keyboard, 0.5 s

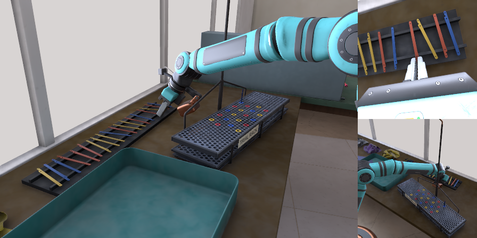R -59 407 1010, -46 87 20, 40 0 92, 5. Base. Camera 438, 1 39 92, 100 -2 0

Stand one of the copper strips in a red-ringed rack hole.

> a2 r30 s1 i4 q6 l2 z2
